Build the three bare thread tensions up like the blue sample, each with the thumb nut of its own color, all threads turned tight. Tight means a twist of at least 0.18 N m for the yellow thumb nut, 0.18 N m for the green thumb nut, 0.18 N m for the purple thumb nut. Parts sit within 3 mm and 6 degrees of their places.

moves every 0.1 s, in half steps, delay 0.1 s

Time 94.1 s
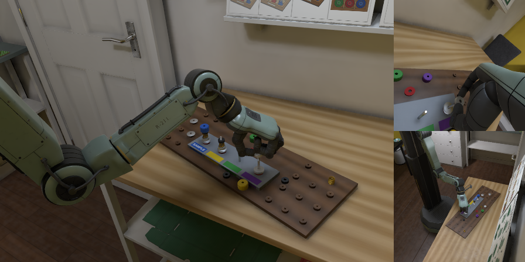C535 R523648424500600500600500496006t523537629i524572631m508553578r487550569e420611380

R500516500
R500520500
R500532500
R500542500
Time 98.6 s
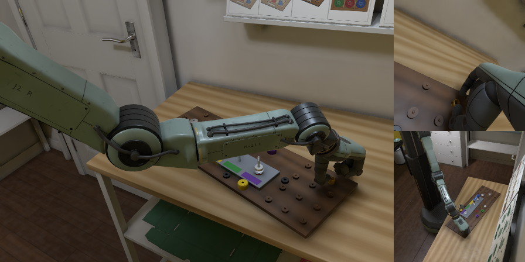C535 R567662412500600500587500549011t522534628i523578631m508552590r487549580e460591377

R500520500
R500518500500500500500
R500514500
hold
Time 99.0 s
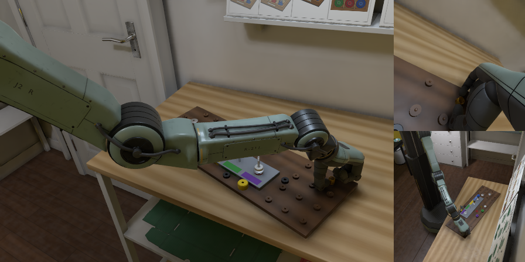C535 R568666412500600500587500549011t522534628i523578631m508552590r487549580e461590378

hold
Rt500501500i500498500
Rt500505500i501495500
hold
Ri501495500
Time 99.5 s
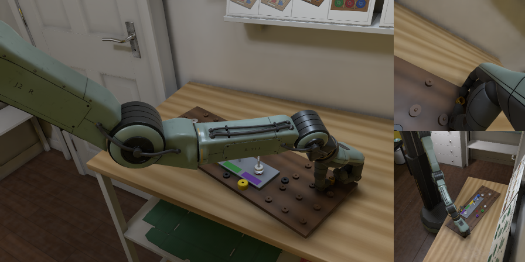C535 R568666412500600500587500549007t522537629i524575631m508552590r487549580e461590378

Ri500495500
Rt500501500i500495500
Rt500498500i500499500
Rt500501498i500498498m500500497r500500497
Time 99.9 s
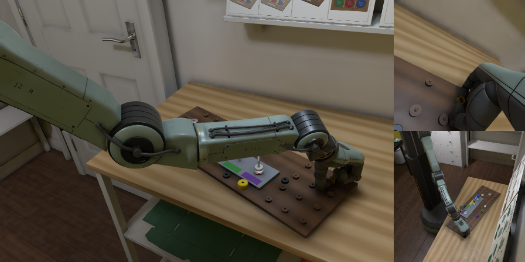C535 R567666412500600500587500549004t522539629i524571631m508552590r487549580e461590378

Rm500499496r500500496
Rt501504499i501497499m500500496
Rm500500496r500500497
Rm500500496r500500497
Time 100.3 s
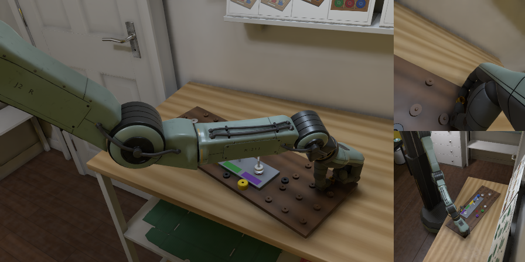C535 R567666412500600500587500549003t522539628i525570630m508552585r487549576e461590378

Ri500497499m500500496r500500497
Rt500503499i500496499m500500496r500501497
R500496500r500501497
R498488501t500504499m500501497r500501497
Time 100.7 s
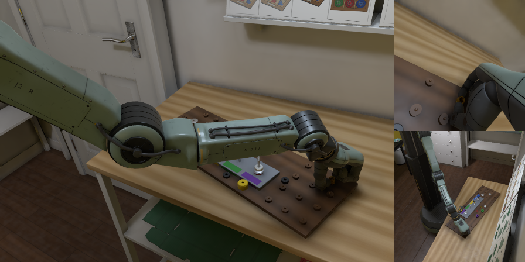C535 R567666412500600500587500549003t522539628i524570631m508552580r487549572e461590378

R496476501
R491464504
R477456508
R460450512
